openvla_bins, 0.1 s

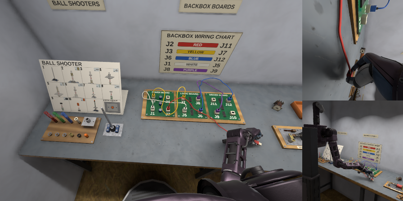R 526 207 690, 69 67 28, 48 -71 52, 4, tips 12 26 104, 13 50 106, 5 37 58, -8 34 52, -18 33 46. Base. Camera 1525, 0 -59 -81

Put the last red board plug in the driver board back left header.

127 122 120 128 128 128 0 128 128 128 128 128 128 128 128 128 128 128 128 128 128 128 128 128 128
